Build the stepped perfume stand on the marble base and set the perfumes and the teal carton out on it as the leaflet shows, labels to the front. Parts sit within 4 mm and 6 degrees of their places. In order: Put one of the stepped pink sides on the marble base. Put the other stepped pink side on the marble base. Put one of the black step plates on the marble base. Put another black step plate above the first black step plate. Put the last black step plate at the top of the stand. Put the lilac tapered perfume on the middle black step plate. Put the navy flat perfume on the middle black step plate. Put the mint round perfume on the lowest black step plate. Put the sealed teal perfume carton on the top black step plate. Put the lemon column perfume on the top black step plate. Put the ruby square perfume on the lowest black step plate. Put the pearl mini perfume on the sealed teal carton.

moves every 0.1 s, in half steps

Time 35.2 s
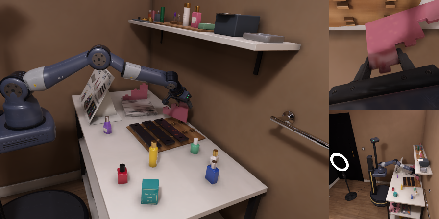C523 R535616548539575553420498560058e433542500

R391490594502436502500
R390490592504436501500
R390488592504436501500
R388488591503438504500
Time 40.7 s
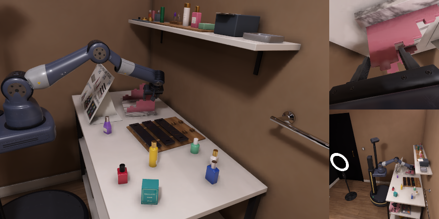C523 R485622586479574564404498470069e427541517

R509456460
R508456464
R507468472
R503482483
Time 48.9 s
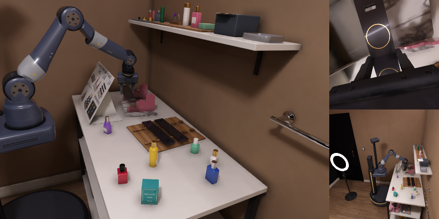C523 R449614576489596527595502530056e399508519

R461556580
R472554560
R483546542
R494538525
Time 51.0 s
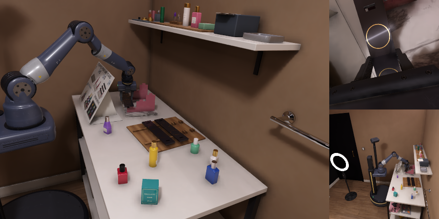C523 R446632596490596527596502529056e403522533

R505500507
R507500507500498500500
R507502505
R505502505
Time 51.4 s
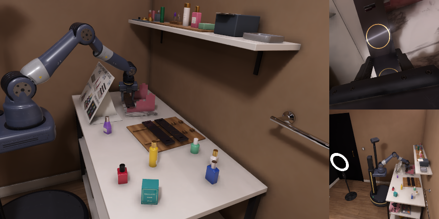C523 R447633598489596527595502530056e404524535

R505500507
R505500507
R507500507
R507500507
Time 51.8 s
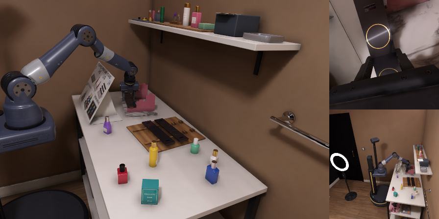C523 R449633600489596527595502530056e405526536

R505504505
R502506502
R500508498
R500508498
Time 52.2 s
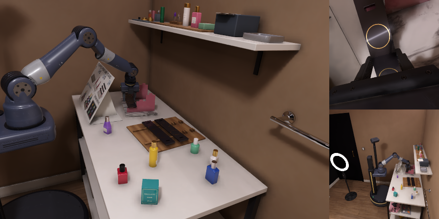C523 R449635601489596527595502530056e406528536

R500510498
R500510498
R498510498
R500508498
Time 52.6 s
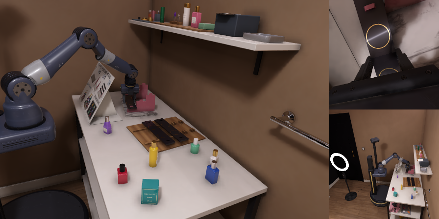C523 R449638601489595528595502530056e406529537

hold
R500504498
hold
hold
R500498498500500500500
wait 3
R500498498500500500511
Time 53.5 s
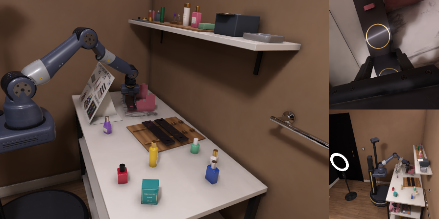C523 R449638601489595528595502530056e407529537

hold
hold
hold
R500496498
R501484494
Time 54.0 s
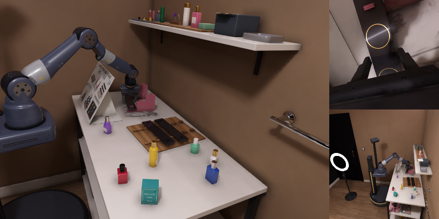C523 R449638601489595528595502530067e407529537

R502470487
R503452481
R504444479
R505450483
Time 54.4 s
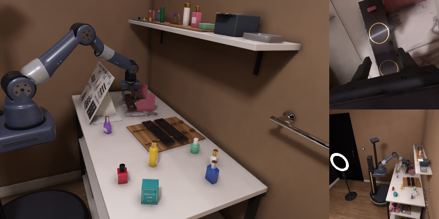C523 R450629598489595528595502530067e405524533

R502466487
R501484494
hold
R498498498
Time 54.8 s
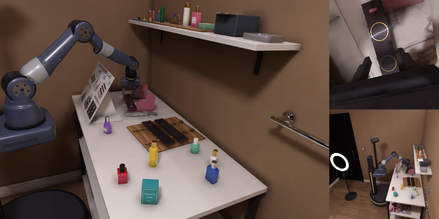C523 R451624596489595528595502530067e404521532

hold
R501496494
R510486478
R523474459
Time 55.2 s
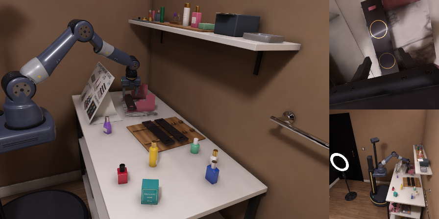C523 R453622593489595528595502530067e404520530

R537460435
R548452416500502500500
R552456414500518500500
R549466422500536500500
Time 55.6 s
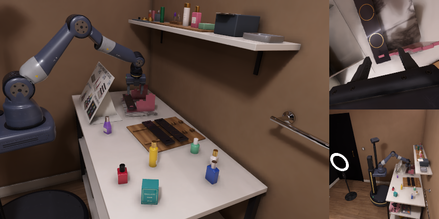C523 R463614577492595529598502521067e406515520

R542476436502558500500
R537482445502572500500
R535488447502578500500
R537492445502580498500
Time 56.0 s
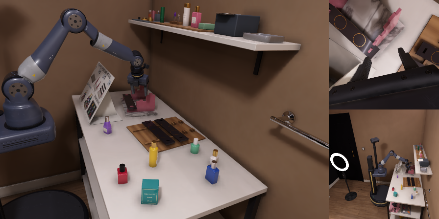C523 R471611567506595530597502475067e404509513

R537496445502580498500
R535500445502580498500
R535504443502578498500
R535508443502578498500
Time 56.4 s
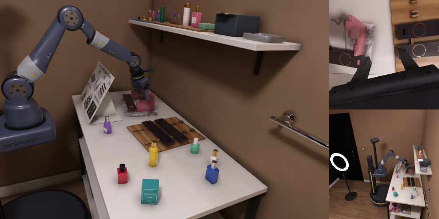C523 R480611553526595520560500420067e402506510

R533514445502576498500
R529518446501576496500
R529520446499576496500
R527520447500576498500
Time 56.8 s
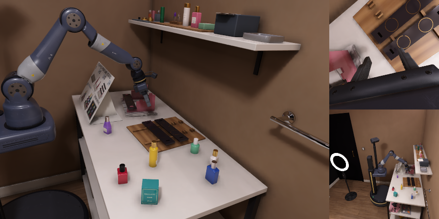C523 R487615542535594501508499400067e404508510

R527524447499578496500
R525526445499580496500
R525528447499580496500
R523530447499580496500
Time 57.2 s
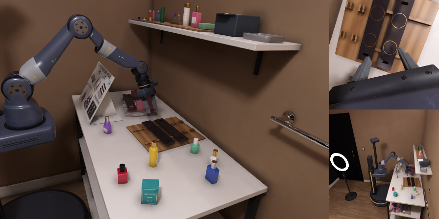C523 R493621530532593480451498413067e410514512

R520530452497576496500
R517526456498568498500
R511520468498552498500
R506512479500534498500
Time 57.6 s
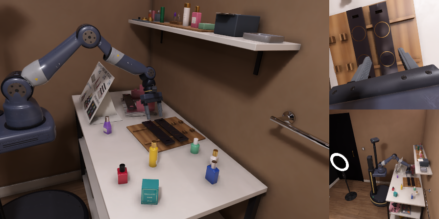C523 R496627522521591465418497443067e418524513

R502506489500516498500
R499500496500504500500
hold
hold
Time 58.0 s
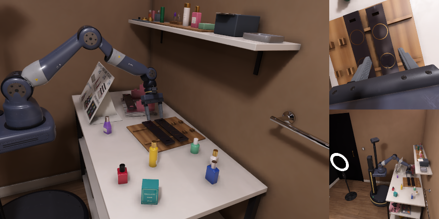C523 R496627521520591464415498447067e419525513

R503516493
R506534487
R509544482
R509542482500500498500
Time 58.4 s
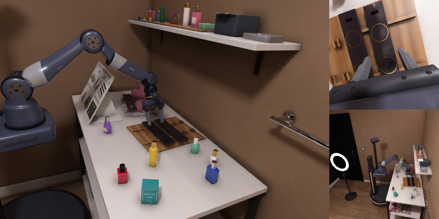C523 R498635519520591464415498447067e422529513

R509542482
R507538484
R507534484
R506530487
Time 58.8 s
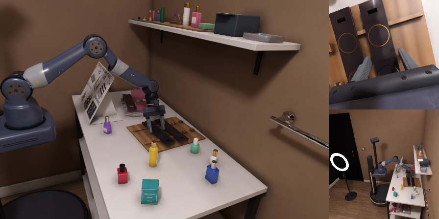C523 R499642516520591464415498447067e426534513

R503516493
R500504498
hold
hold
R498498498502500500460
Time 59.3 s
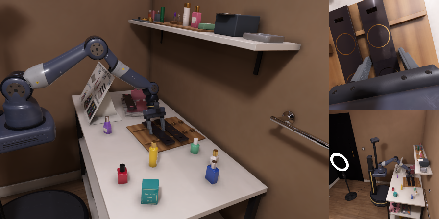C523 R500644515520591464415498447067e426536512

R498498498502500500460
R500498498500500500460
R500500500500500500490
R498490500500500500490
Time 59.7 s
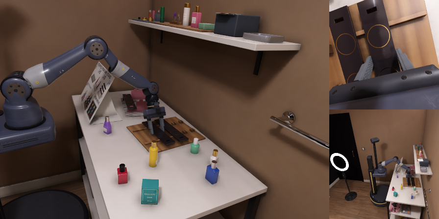C523 R500644515520591465415498447056e426536512

R498472498498500500490
R500458498
R498456500
R498466500
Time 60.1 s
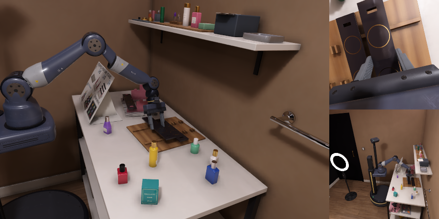C523 R500636515520591464416498446056e424532512

hold
R500496498
hold
hold
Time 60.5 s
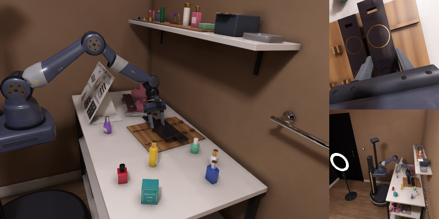C523 R500636515520591464416498447056e424531511

R495486509500486500500
R492472522500470500500
R486454539500450500500
R482442550500434500500
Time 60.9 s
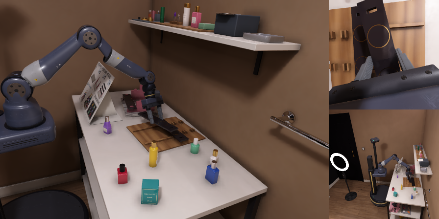C523 R499631520527591470429498429056e420525512

R478436559502426500500
R476436563502424502500
R473438568500422502500
R472442570500422500500
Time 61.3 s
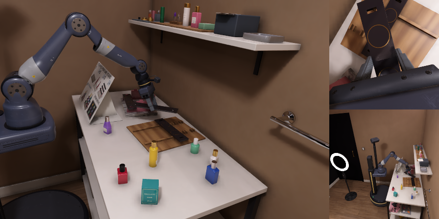C523 R494617534538592490479498402056e409512510

R470446572500422500500
R466452575500422500500
R463464580500422500500
R461474582500422502500
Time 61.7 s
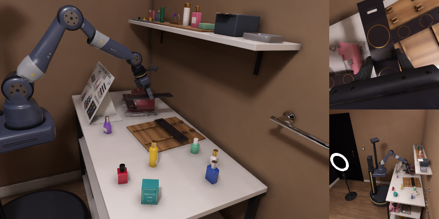C523 R486607553535592516543499410056e402506510

R460486584500422502500
R458496586502422502500
R456504587502422502500
R454506585500420500500
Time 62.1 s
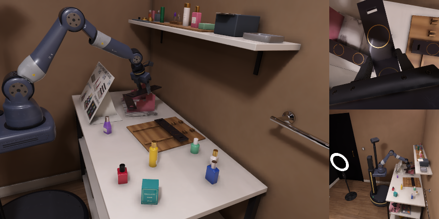C523 R477607571519592533586501449056e402508513

R456510583500420500500
R454516583500420502500
R457522579500422502500
R458524572502426500500
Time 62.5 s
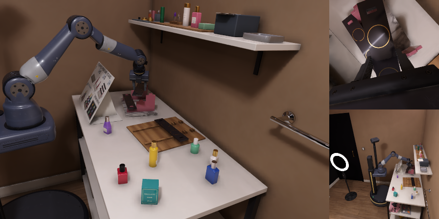C523 R469610587499592538600502499056e406516521

R466528559502442500500
R477530545500462500500
R489532530500482500500
R499532516
